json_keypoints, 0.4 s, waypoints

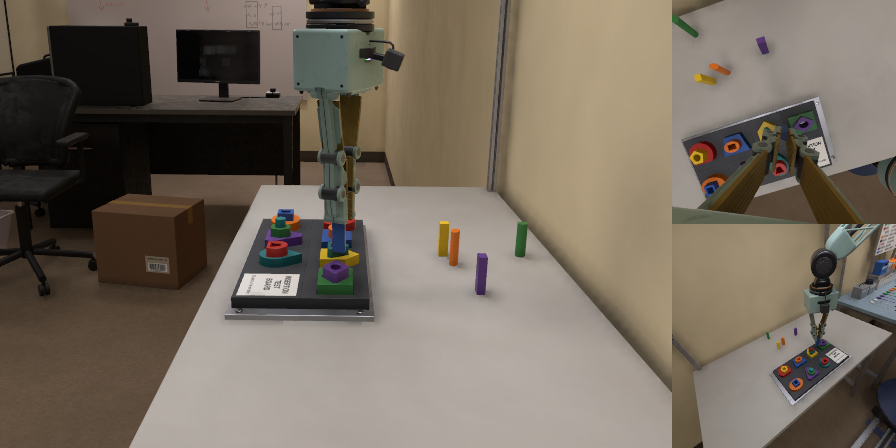R 738 188 127, 1 0 -100, -85 -53 -1, 12. Base. Camera 246 -591 378, 51 81 -29, 85 -53 1
{"arm": {"points": [737.3, 188.2, 246.7, 751.7, 196.5, 126.8, 724.6, 179.6, 126.6]}, "base": [0.0, 0.0, 0.000]}

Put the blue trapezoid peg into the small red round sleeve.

{"arm": {"points": [713.4, 225.7, 256.2, 723.4, 225.6, 136.2, 703.2, 226.4, 136.2]}}
